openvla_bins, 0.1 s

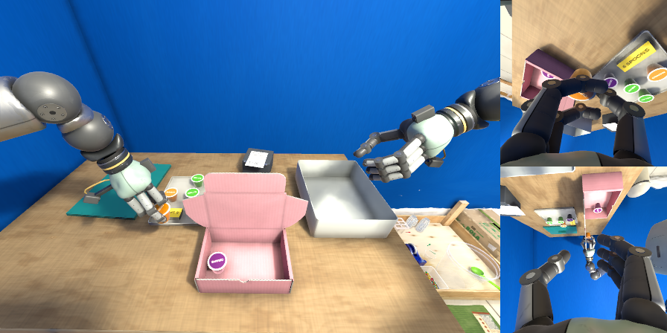R 261 -15 446, -82 46 34, 0 60 -80, 42, tips 0 -31 145, 23 29 147, 0 29 147, -23 29 147. L -233 107 516, 29 75 60, -48 -43 77, 42, tips 0 25 144, 23 18 116, 0 -35 148, -23 19 115. Base. Camera 556, 0 -81 -59

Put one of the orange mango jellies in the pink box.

128 128 128 128 128 128 85 128 128 128 128 128 128 128 128 128 128 128 128 138 137 116 128 127 127 54 128 128 128 128 128 128 128 128 128 128 128 128 128 128 128
